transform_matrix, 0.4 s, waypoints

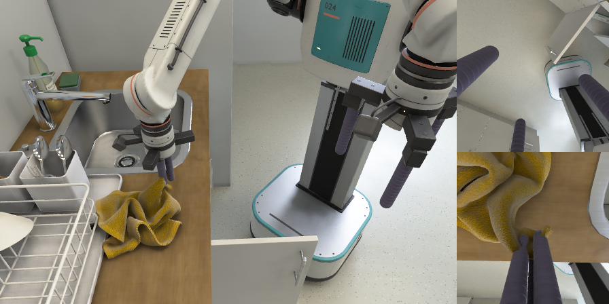R 720 -122 938, 1 0 -100, 5 -100 0, 9. L 604 295 1172, 0 0 -100, 0 -100 0, 116. Camera 1021 353 1520, -55 -49 -67, -67 74 1
right matrix: 0.999 0.049 0.010 0.720 0.049 -0.999 0.004 -0.122 0.010 -0.004 -1.000 0.938; gripper: 0.009
left matrix: 1.000 0.000 -0.002 0.604 0.000 -1.000 -0.001 0.295 -0.002 0.001 -1.000 1.172; gripper: 0.116

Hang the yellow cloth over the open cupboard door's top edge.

right matrix: 0.997 0.057 0.045 0.701 0.055 -0.998 0.042 -0.063 0.047 -0.039 -0.998 1.087; gripper: 0.004
left matrix: 1.000 0.000 -0.001 0.604 0.000 -1.000 0.000 0.295 -0.001 0.000 -1.000 1.172
